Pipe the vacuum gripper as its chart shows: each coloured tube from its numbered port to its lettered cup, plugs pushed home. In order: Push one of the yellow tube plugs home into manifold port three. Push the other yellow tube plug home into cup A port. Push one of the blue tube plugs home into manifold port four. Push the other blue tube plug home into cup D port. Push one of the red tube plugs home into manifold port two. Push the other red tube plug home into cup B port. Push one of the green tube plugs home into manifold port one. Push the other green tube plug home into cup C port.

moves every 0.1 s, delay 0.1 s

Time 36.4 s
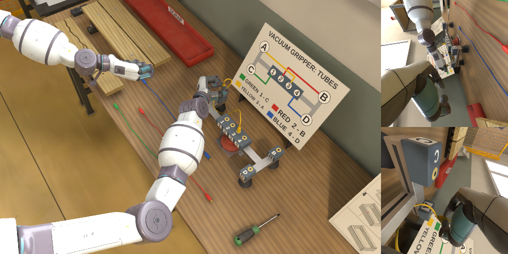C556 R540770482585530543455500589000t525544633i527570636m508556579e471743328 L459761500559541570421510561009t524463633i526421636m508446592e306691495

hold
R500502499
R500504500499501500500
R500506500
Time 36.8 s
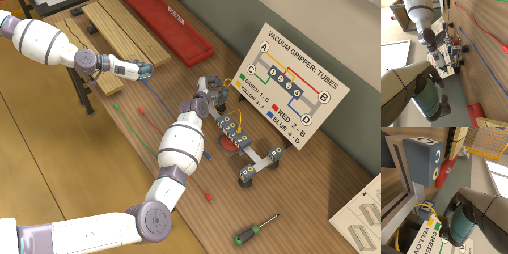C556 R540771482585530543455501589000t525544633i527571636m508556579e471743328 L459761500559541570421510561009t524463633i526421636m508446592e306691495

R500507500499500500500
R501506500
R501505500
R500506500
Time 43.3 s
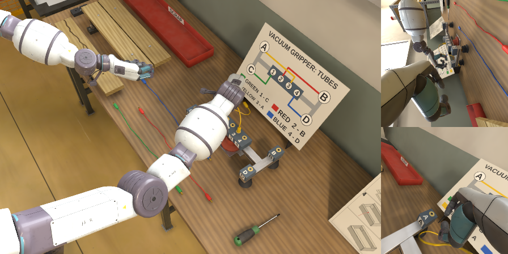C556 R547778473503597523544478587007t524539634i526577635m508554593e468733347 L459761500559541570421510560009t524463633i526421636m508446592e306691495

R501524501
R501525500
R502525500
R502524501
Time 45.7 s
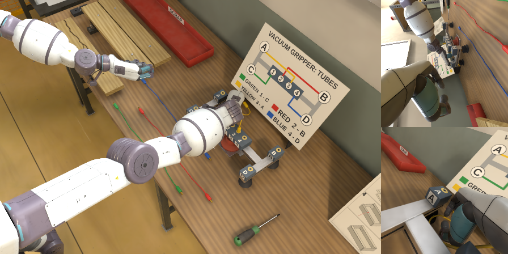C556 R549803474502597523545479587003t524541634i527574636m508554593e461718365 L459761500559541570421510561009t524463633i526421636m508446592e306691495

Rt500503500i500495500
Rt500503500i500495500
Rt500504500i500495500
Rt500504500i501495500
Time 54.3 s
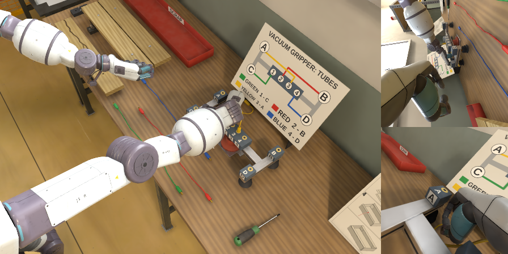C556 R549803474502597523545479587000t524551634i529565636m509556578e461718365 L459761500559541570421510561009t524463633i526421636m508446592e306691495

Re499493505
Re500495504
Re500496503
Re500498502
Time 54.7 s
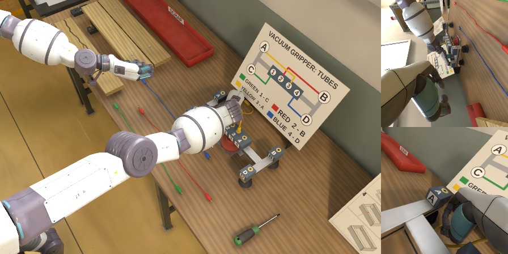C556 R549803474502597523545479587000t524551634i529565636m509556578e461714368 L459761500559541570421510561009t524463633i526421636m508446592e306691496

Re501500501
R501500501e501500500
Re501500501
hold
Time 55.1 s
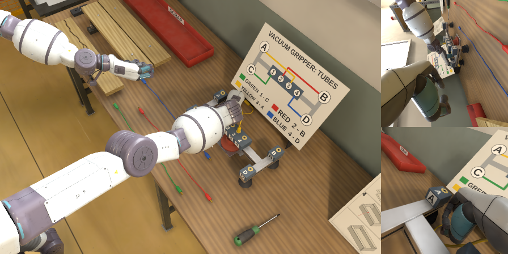C556 R549803475502597523545479587000t524551634i529565636m509556578e461714368 L459761500559541570421510561009t524463633i526421636m508446592e306691496

hold
hold
hold
hold
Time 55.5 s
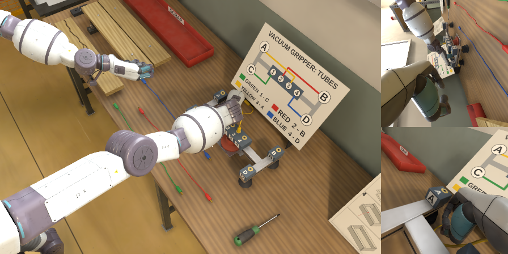C556 R549803475502597522545479587000t524551634i529565636m509556578e461714368 L459761500559541570421510561009t524463633i526421636m508446592e306691496

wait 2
Rt500505498i499497498
Rt500503498i499499499
R501500499499499500500t500497498i499504499m500499504
R500500499t500489500i499511500m500501509e504520487
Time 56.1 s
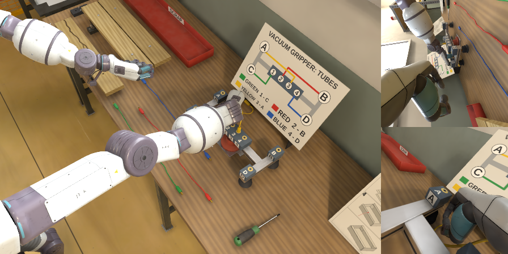C556 R549803475502597522545479587000t523550634i528566636m509556578e461714368 L459760500559541570421510561009t524463633i526421636m508446592e306691496

Rt500485502i498514500m500499512e503515490
Rt500488500m500499511
Rm500499506
Rm500500503
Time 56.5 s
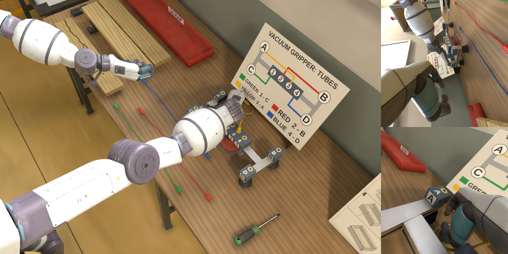C556 R549803474502598522544480587010t524537634i526580636m509554591e462719365 L459760500559541570421510561009t524463633i526421636m508446592e306691496

hold
Ri500499500
R502496500i500498499e504509492
R502491499t501503500i501496499m500500498e508521480
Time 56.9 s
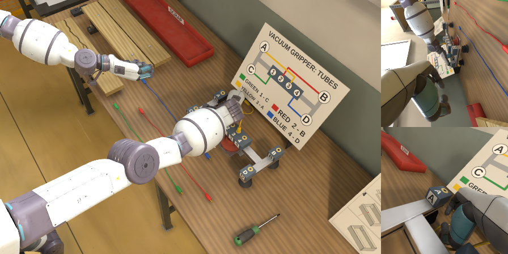C556 R549803475502598522544480587011t524536633i526580636m509554593e462719365 L459761500559541570421510561009t524463633i526421636m508446592e306691496

R500489498t500502501i500499500m499500500e509522477
R500487499t501501500i500501500m500500501e507514482
R499490499m500500501e504506490
Ri500501500e502503496
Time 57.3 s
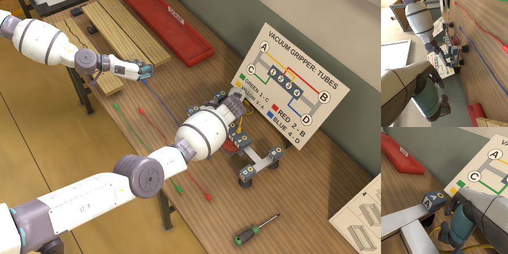C556 R550797474502598522544480587009t524537633i526579635m508554593e465727357 L459760500559541570421510561009t524463633i526421636m508446592e306691496

Re501501500
R500501501e501501501
Re501500501
hold
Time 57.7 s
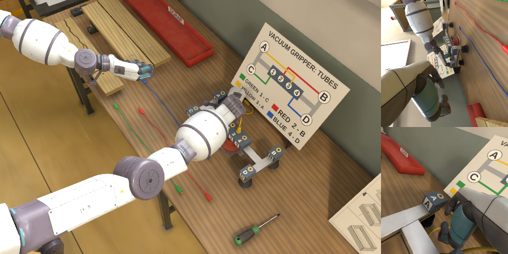C556 R549797474502598522544480587010t525537633i526579635m508554593e465727356 L459761500559541570421510561009t524463633i526421636m508446592e306691496

hold
hold
L500500500
R500498500e503505496 L500498500
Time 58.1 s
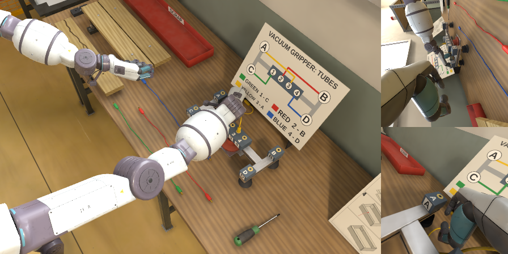C556 R549797474502598522544479587010t525537633i526579635m508554593e466727356 L459761500559541570421510561009t524463633i526421636m508446592e306691496

R501497500e507514490 L500497500e499501502
R501498500e512523485 Le499504504
R501499500e515529482 Le498507505
Re517531481 L501497501e497508505
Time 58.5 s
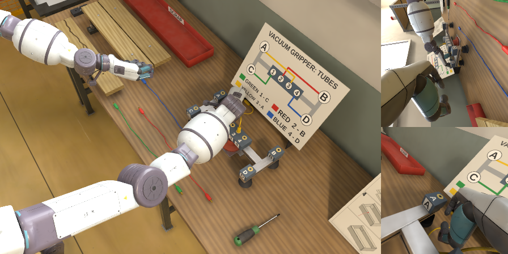C556 R549797474502598521544480587010t525537633i526579635m508554593e468732352 L459761499558541570421510560009t524463633i526421636m508446592e305692496

Re517531483 Le497509506
R501498500500500500500e517531485 Le496512505
R501497500e516528488 Le496513505
R501497500e513525491 L500498501e496512504
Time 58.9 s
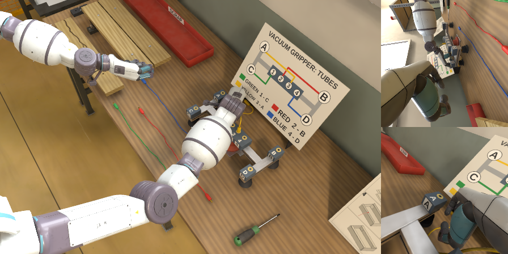C556 R550797474502598521544480587010t525537633i526579635m508554593e475746345 L459760499559541570421510561009t524463633i526421636m508446592e304696499

R501498500e511522493 L500499501e497512503
R500501500e509520495 Le497512503
R500501500e507516497 L500501500e498510502
R500501500e505511498 Le499507501
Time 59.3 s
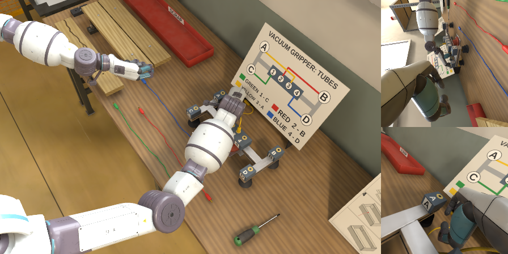C556 R549797474502598522544480587010t525537633i526579635m508554593e480756341 L459760500559541570421510561009t524463633i526421636m508446592e302701500

Re503506499 L500501500
hold
hold
hold
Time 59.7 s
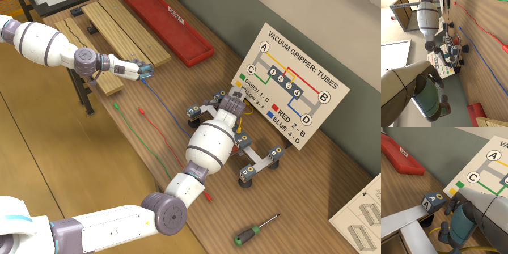C556 R550797474502598522544480587010t525537633i526579635m508554593e481759341 L459760500559541570421510561009t524463633i526421636m508446592e302703501

hold
hold
hold
R500505500497498501500
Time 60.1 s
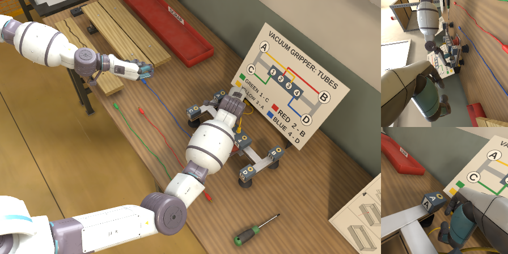C556 R549797474502598522544480587010t525537633i526579635m508554593e481759341 L459760500559541570421510561009t524463633i526421636m508446592e302703501

R500509500494496501500
R500510500493496501500
R501511499492496501500
R501510500492496501500
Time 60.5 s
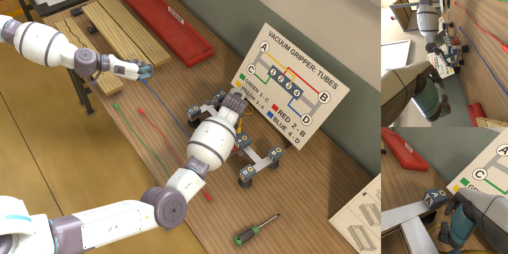C556 R550801474500599514540488591010t525537633i526579635m508554593e481756344 L459760500559541570421510560009t524463633i526421636m508446592e302703501

R500509500493496501500
R500506499496497501500
hold
hold
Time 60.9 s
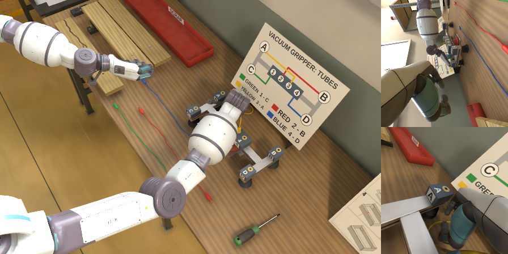C556 R549804473498600506535496593010t525537633i526579635m508554593e481751351 L459761500559541570421510560009t524463633i526421636m508446592e302703501

hold
hold
Rt500501501i500499500
R500502500t500502500i500498499m500500499
R500504500t500501500i500499500m500501500
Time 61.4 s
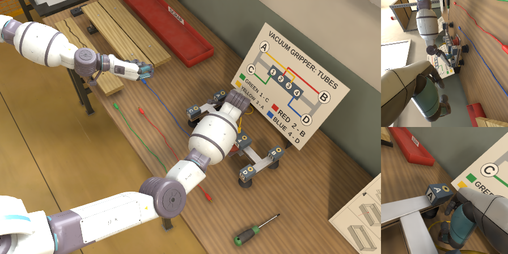C556 R550804473498600506535496593009t525537633i526579635m508554593e481751351 L459761500559541570421510561009t524463633i526421636m508446592e302703501

R500505500t500501499i500499499m500500499
R500504500t499500500i500500501m500500501
R500504500
R500504500
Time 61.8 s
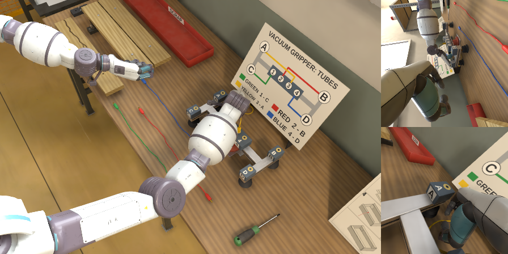C556 R550806473498600506535495593008t524539633i526578635m508554593e480751351 L459761500559541570421510561009t524463633i526421636m508446592e302703501

R500504500
R500504500
R500504500
R500503500t500501500i500498499
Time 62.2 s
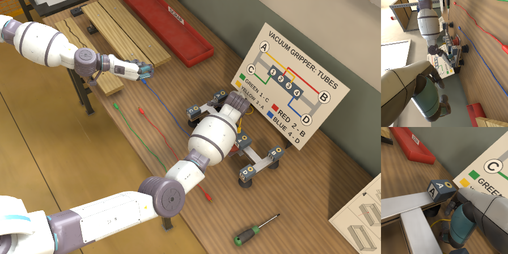C556 R550807473498600506535496593008t524538633i526578636m508554593e480752351 L459761500559541570421510561009t524463633i526421636m508446592e302703501

Rt500504501i500494500
hold
Rt500504500i500495500
Rt500503500i501495500
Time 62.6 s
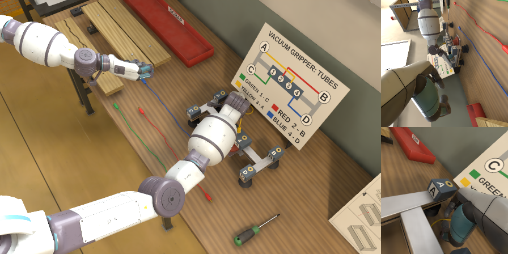C556 R550808473498600506535496593002t524542634i527573636m508554593e480752352 L459761500559541570421510561009t524463633i526421636m508446592e302703501

Rt500503500i501495500
Rt500503500i501495500
Rt500504500i500495500
R500501500t500504500
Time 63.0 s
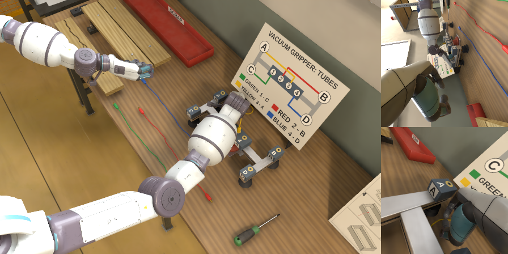C556 R550808473498600506535496593000t524545634i528568636m508554593e480752352 L459761500559541570421510561009t524463633i526421636m508446592e302703501

Rt500504500i500495499
Rt500505499i501496498
Rt500505499
Rt500501499i500499499
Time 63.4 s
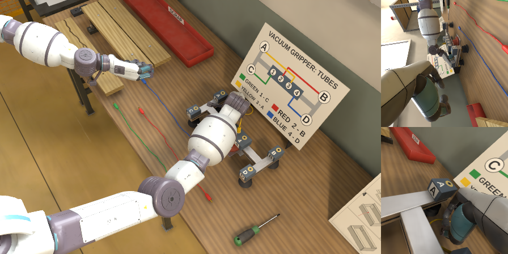C556 R550808473498600506535496593000t524548634i528565636m508554593e480752352 L459761500559541570421510561009t524463633i526421636m508446592e302703501

R500500500t501504497i501496497m500500498
R500499500t501506496i502493496m500499496
R500498500t501508495i502491495
R500495500m500500496
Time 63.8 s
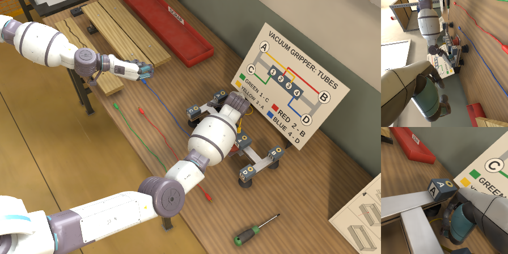C556 R550808473498600506535496593000t525548634i529565636m508554590e480752351 L459761500559541570421510561009t524463633i526421636m508446592e302703501

R500492500m500500496
R500490500m500500496
R500490499m500500496
R500490500m500500496
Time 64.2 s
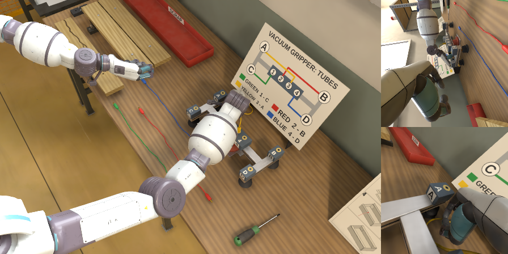C556 R549804473498600506535495593000t525548634i529565636m509554586e480751351 L459761500559541570421510561009t524463633i526421636m508446592e302703501

R500490500m500500496
R500494500m500500496
Rm500501497
hold
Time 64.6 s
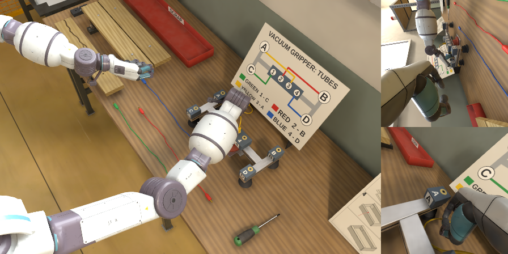C556 R550801473498600506535495593000t525548634i529565636m509554581e481751350 L459761500559541570421510561009t524463633i526421636m508446592e302703501

Rm500502498
R500499500
R500493500
R500486500
R500478500
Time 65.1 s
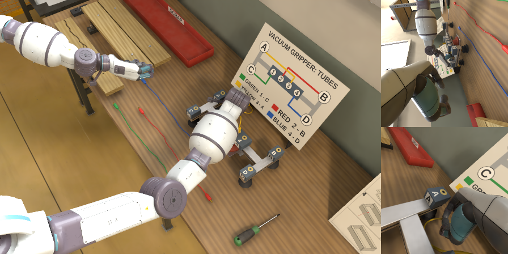C556 R550800473498600506535496593000t525548634i529565636m509556578e482750350 L459761500559541570421510561009t524463633i526421636m508446592e302703501

R500473501500501500500 L500500500
R500470500
R500470500
R500470498500501500500
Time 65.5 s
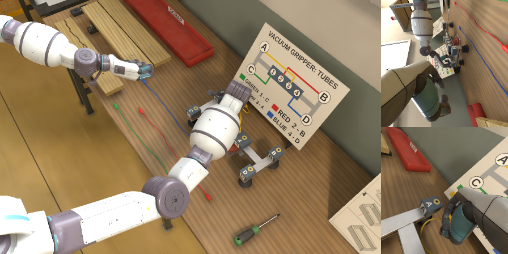C556 R549789473498600506536495593000t525548634i529565636m509556578e484747349 L459761500559541570421510561009t524463633i526421636m508446592e302703501

R499468497500502500500
R498467495499505500500
R498464494500507500500e509490491
R497462492500508500500
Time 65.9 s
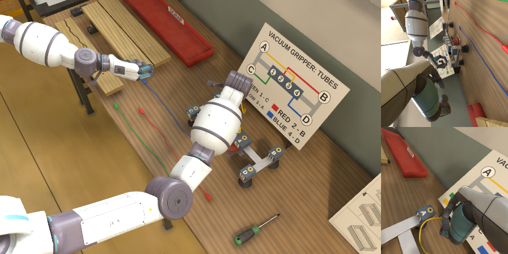C556 R549776472498600506540495592000t525548634i529565636m509556578e486744347 L459761500559541570421510561009t524463633i526421636m508446592e302703501

R497462490500509500500
R496463491500509501500
R497463491499509501500
R497462492499508500500
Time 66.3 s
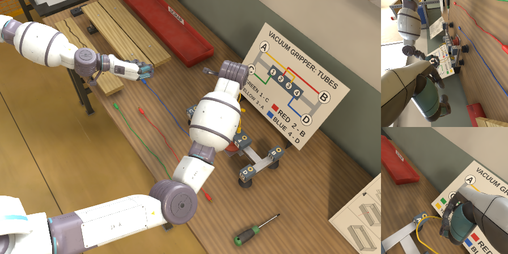C556 R548760468499600507551495586000t525548634i529565636m509556578e490741343 L459761500559541570421510561009t524463633i526421636m508446592e302703501

R497463492500508500500
R497470493500507500500
R498478495499505500500
R499488497
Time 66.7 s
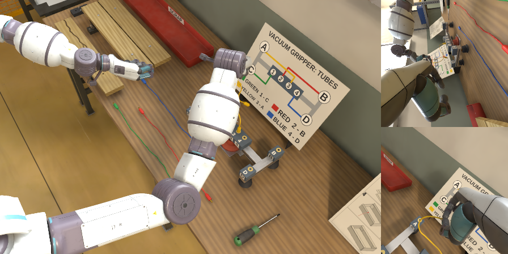C556 R546745465500600507561495579000t525548634i529565636m509556578e492736342 L459761500559541570421510561009t524463633i526421636m508446592e302703501

hold
hold
hold
hold
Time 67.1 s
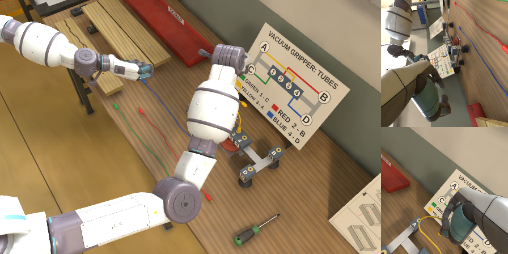C556 R546742464500600506562496578000t525548634i529564636m509556578e492735342 L459761500559541570421510561009t524463633i526421636m508446592e302703501

hold
hold
hold
hold
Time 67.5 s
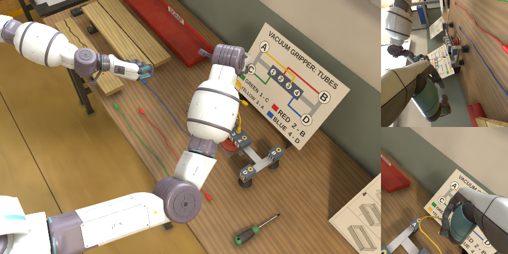C556 R546741464500600506562496578000t525548634i529564636m509556578e492735342 L459761500559541570421510561009t524463633i526421636m508446592e302703501

hold
hold
hold
hold
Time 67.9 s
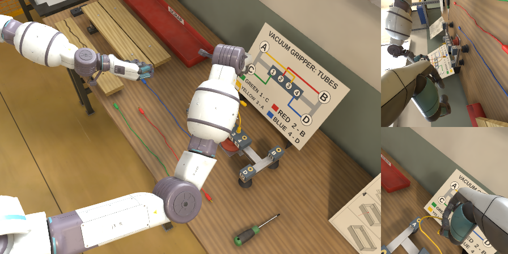C556 R546742464500600506562496578000t525548634i529564636m509556578e492735342 L459761500559541570421510561009t524463633i526421636m508446592e302703501

hold
hold
hold
hold
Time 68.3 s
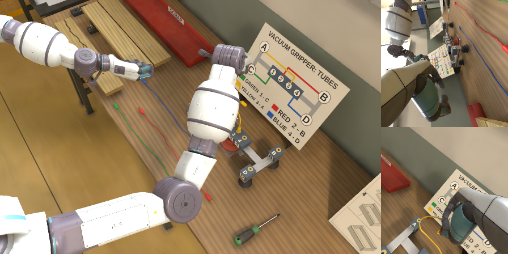C556 R546742464500600506562496578000t525548634i529564636m509556578e492735342 L459761500559541570421510561009t524463633i526421636m508446592e302703501

hold
hold
hold
hold
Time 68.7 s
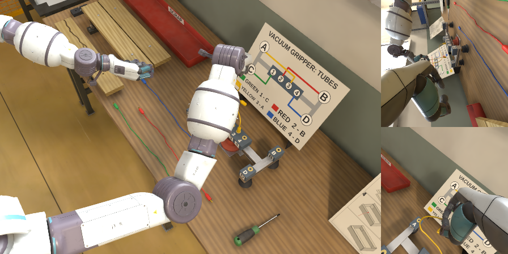C556 R546742464500600506562496578000t525548634i529565636m509556578e492735342 L459761500559541570421510561009t524463633i526421636m508446592e302703501

hold
hold
hold
hold
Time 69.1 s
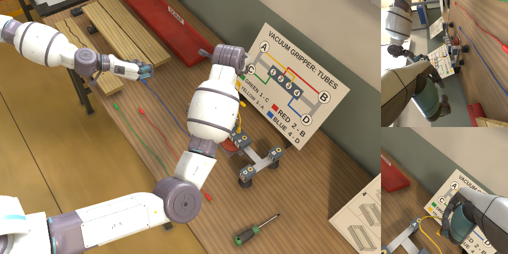C556 R546742464500600506562496578000t525548634i529564636m509556578e492735342 L459761500559541570421510561009t524463633i526421636m508446592e302703501

hold
hold
hold
hold
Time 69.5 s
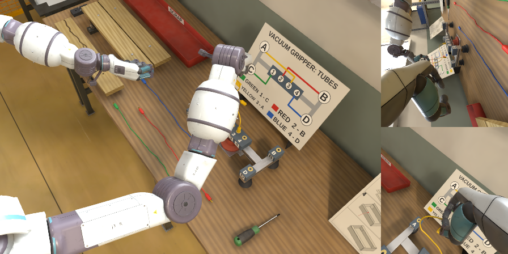C556 R546742464500600506562496578000t525548634i529564636m509556578e492735342 L459761500559541570421510561009t524463633i526421636m508446592e302703501

hold
hold
hold
hold
